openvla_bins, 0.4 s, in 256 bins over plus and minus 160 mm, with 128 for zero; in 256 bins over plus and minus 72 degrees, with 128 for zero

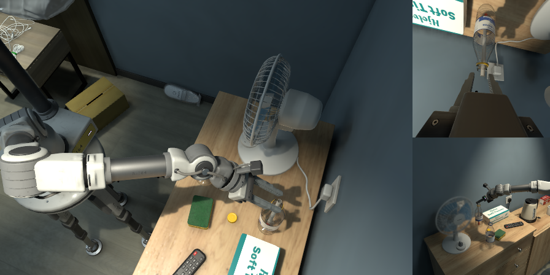R 175 158 819, 78 43 46, 20 -86 47, 32. Camera 1032, -4 -49 -87

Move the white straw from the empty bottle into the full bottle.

100 106 100 128 128 128 103
